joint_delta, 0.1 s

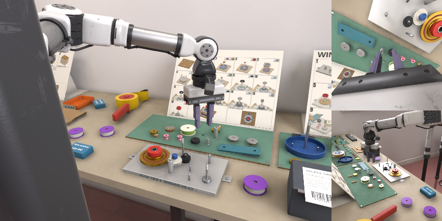R joints -25 100 102 100 82 77 79, 713 -206 91, -1 0 -100, -47 88 0, 29. Torso joints 646. Base. Camera 44 -266 411, 89 24 -38, 24 -97 -5

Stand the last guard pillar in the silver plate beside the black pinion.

R563477508380500507555500 B500500500
